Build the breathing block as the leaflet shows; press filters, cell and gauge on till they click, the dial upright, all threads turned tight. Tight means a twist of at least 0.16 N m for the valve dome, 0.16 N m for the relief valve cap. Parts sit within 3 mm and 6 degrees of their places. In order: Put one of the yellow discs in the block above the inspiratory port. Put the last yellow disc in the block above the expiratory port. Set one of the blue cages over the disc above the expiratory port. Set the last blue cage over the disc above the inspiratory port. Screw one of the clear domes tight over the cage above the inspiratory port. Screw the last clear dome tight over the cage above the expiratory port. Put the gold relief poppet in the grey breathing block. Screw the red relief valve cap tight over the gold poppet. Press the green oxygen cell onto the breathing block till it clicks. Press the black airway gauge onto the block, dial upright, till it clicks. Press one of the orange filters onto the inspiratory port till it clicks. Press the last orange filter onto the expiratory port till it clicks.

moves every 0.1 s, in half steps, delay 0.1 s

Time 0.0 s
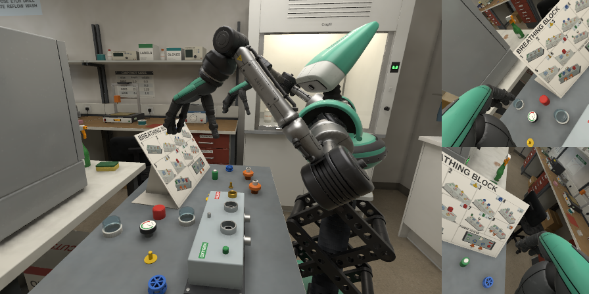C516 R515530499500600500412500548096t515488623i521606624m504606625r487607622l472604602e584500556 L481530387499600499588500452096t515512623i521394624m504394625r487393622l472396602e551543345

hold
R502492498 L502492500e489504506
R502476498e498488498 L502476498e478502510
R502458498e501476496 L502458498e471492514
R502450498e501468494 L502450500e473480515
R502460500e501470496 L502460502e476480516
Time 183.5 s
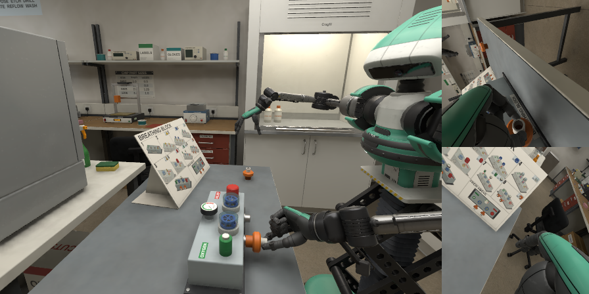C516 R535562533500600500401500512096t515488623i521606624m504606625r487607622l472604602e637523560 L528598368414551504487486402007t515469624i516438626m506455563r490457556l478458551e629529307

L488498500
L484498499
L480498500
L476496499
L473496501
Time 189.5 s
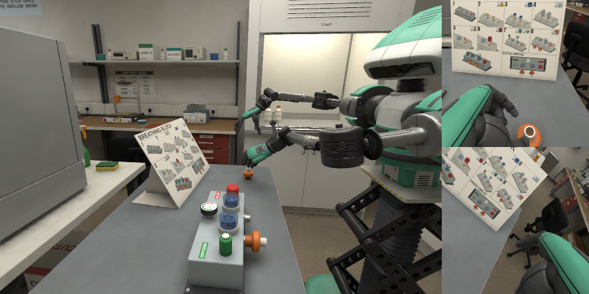C516 R534562533500600500401500512096t515488623i521606624m504606625r487607622l472604602e637523560 L531589487487581557598499522021t516478624i515428626m506457574r490459566l478461560e572537380

L497534524
L498528520t500496500i500505500
L498518512t500495500i500506500
L498510508i500506500
Lt499496500i500506500
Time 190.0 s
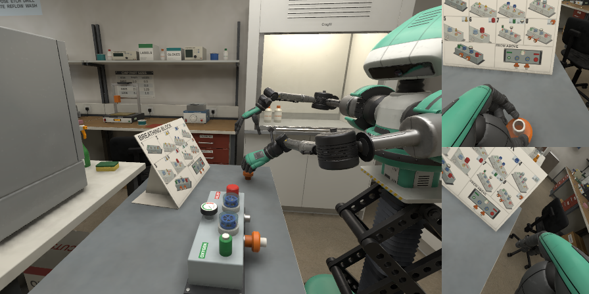C516 R534562533500600500401500512096t515488623i521606624m504606625r487607622l472604602e637523560 L530596492487581557598500522015t516474624i515433626m506457574r490459566l478461560e573541387

Lt499496500i500506500
Lt500496500i501506500
Lt500496500
Lt501496499i501506498
Lt501490497i501511496m500500498r500500498l501499498
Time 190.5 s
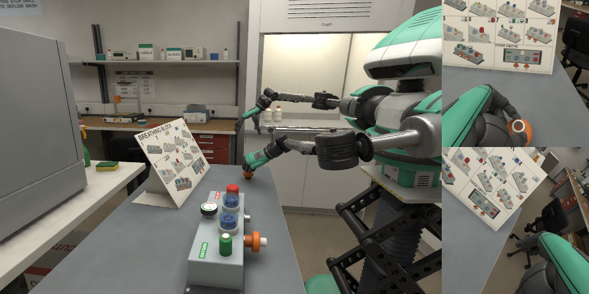C516 R534562533500600500401500512096t515488623i521606624m504606625r487607622l472604602e637523560 L530596492487581557598500522009t515471625i516438626m506457574r490459566l478461560e573542387

Lt501485495i502516494m500500497r500500497
L500500500i502514495m500500497l501500497
Lt501484495i502515495m500500497r500500497l500500497
Lm500500497r500500497
Lm500500497r500500497l500500498
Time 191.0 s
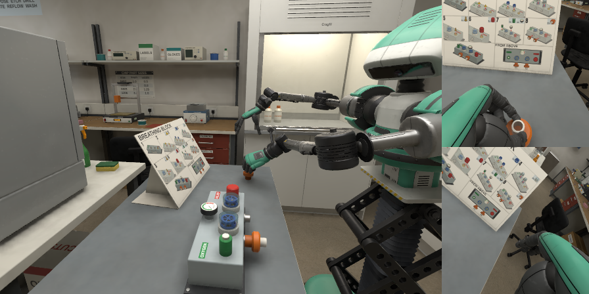C516 R534562533500600500401500512096t515488623i521606624m504606625r487607622l472604602e637523560 L530596492487581557598500522007t515470624i515439625m507457570r490459562l479461556e573542387

L499490494505502505500m500500497r500500497l501499498
L497478483514506511500
L495470456528510524500i503516495m500500497r500499497l500499498
L498468428539516539500e512526380
L508474402539520549500m500500497l500500498e531540357
